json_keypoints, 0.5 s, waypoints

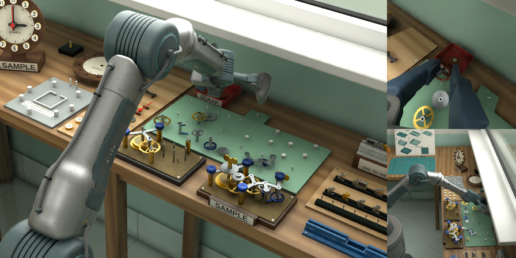R 827 -60 59, 74 20 -65, 20 -98 -7, 25. Base. Camera -617 -439 934, 79 24 -56, 32 -95 5
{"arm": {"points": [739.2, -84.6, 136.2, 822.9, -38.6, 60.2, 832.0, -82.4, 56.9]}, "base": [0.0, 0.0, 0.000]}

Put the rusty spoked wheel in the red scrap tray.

{"arm": {"points": [776.4, -90.3, 123.3, 861.6, -48.2, 47.6, 869.0, -84.6, 44.9]}, "base": [0.0, -0.2, 0.000]}
